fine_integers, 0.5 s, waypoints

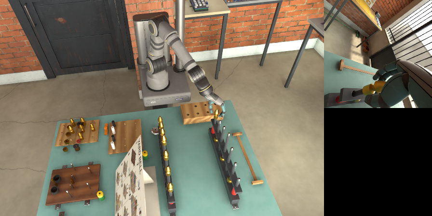R 463 246 190, 17 -2 -99, 63 77 9, 33, tips 12 17 104, 20 62 105, 5 62 106. Base. Camera 1213 -54 1070, -68 4 -73, 11 99 -5
46273,24606,18966,10105,27978,605,3252,1245,1688,10427,2019,6219,10550,519,6181,10556,0,0,0

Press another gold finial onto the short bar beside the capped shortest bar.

46200,24387,23144,10106,27977,606,3277,1258,1643,10430,2016,6235,10547,515,6252,10554,-5,1,1
